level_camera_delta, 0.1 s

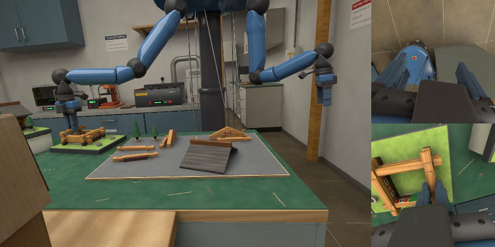R -520 190 854, 0 100 0, -96 0 28, 13. L 623 161 901, 6 100 -6, -36 -4 -93, 94. Base. Camera 271, -2 23 97, 100 7 0

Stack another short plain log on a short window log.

R501502499500500500487 L500500500 B500500500
